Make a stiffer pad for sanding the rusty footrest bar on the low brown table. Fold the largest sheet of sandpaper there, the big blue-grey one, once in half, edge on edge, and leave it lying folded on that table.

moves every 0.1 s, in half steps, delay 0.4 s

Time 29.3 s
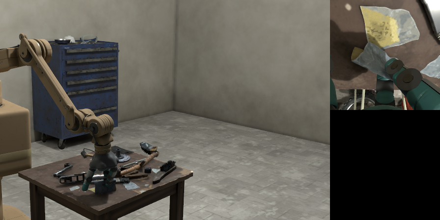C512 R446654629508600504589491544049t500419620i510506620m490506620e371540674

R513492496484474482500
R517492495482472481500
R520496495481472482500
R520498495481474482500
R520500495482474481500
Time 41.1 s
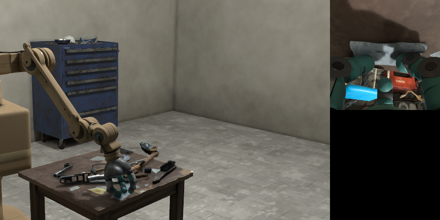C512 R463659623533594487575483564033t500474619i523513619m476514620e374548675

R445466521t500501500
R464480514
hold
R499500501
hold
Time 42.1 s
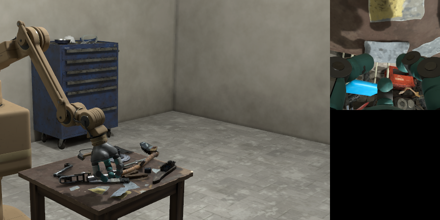C512 R450647628533594487575483564034t500473620i524514620m476514620e369529677

R518536499503502509500
R508534500504500507500
R503528500503500506500
R500524500501500504500
R500514500
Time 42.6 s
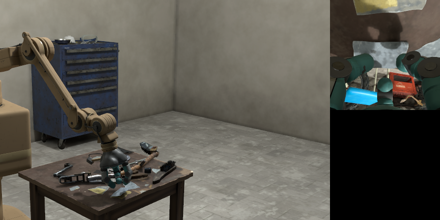C512 R459655628525596490577486562034t500473620i524514620m476514620e374543677

R500508500t500499500
R500498500
R500488497500500500500i502501501
R496484490t500498501
R493484484
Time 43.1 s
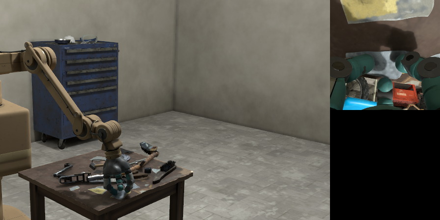C512 R459660628521597492578489562032t500474619i523513619m476514620e375548677

R492496483t500499500i501500500
R492508483t500501500i499500500
R493514487
R497514494
R499512499
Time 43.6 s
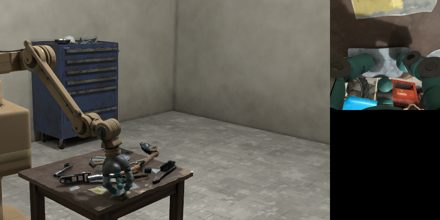C512 R458657625521597492578489562035t500472620i524514620m476514620e374547676

R500508500
Rt500499500
R501508501
hold
hold
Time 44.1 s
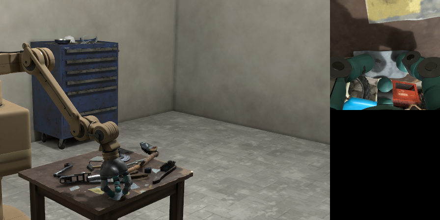C512 R457660623521597491578489562034t500474619i524514620m476514620e374549675

Rt500498501
R497494503499500496500
R490472507496500490500
R475454515496500487500i501500500
R460450524495500486500
R447456531495500486500t500501500
R438462536495500488500
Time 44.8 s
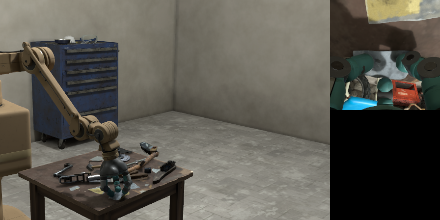C512 R457658624524597490577487562035t500472620i523514620m476514620e373545675

R448472529497500491500
R474486513
R494498503
hold
hold
